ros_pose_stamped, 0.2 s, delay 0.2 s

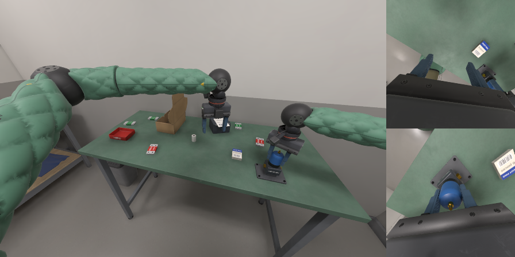R 496 -434 994, 0 0 -100, 82 57 0, 44. L 625 -187 1091, 0 0 -100, 0 -100 0, 81. Base. Head -9 31. Camera 150 -20 1403, 84 -13 -53, -15 -99 0
right_pose: {position: {x: 0.4958, y: -0.4342, z: 0.9943}, orientation: {x: -0.466, y: -0.885, z: 0.000, w: 0.001}}
right_gripper: {position: 0.0445}
left_pose: {position: {x: 0.6254, y: -0.1871, z: 1.0909}, orientation: {x: 1.000, y: 0.002, z: 0.002, w: 0.002}}
left_gripper: {position: 0.0810}
base: {forward: 0.0000, left: 0.0000, turn_left: 0.000}
head: {pan: -0.150, tilt: 0.548}

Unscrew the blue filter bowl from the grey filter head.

right_pose: {position: {x: 0.4959, y: -0.4344, z: 0.9946}, orientation: {x: -0.064, y: -0.998, z: 0.000, w: 0.002}}
right_gripper: {position: 0.0347}
left_pose: {position: {x: 0.6255, y: -0.1872, z: 1.0909}, orientation: {x: 1.000, y: 0.002, z: 0.002, w: 0.002}}
base: {forward: -0.0001, left: -0.0001, turn_left: 0.000}
head: {pan: -0.152, tilt: 0.549}
